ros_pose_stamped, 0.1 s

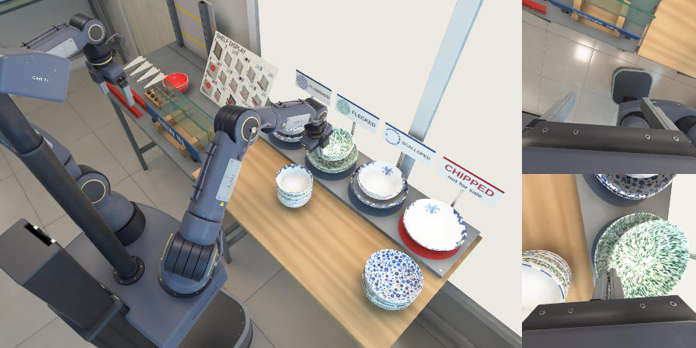R 657 -251 128, 21 -5 -98, 94 -25 21, 3. L 330 308 383, 0 0 -100, 0 -100 0, 110. Base. Camera -150 -604 1084, 50 38 -78, 56 -83 -5
right_pose: {position: {x: 0.6572, y: -0.2512, z: 0.1276}, orientation: {x: 0.788, y: 0.606, z: 0.066, w: 0.085}}
right_gripper: {position: 0.0035}
left_pose: {position: {x: 0.3300, y: 0.3081, z: 0.3826}, orientation: {x: 1.000, y: 0.000, z: -0.001, w: 0.000}}
left_gripper: {position: 0.1100}
base: {forward: 0.0000, left: 0.0000, turn_left: 0.000}

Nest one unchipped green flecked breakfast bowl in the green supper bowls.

right_pose: {position: {x: 0.6593, y: -0.2514, z: 0.1118}, orientation: {x: 0.788, y: 0.605, z: 0.071, w: 0.090}}
right_gripper: {position: 0.0005}
left_pose: {position: {x: 0.3297, y: 0.3081, z: 0.3827}, orientation: {x: 1.000, y: 0.000, z: -0.001, w: 0.000}}
base: {forward: 0.0000, left: 0.0000, turn_left: 0.001}
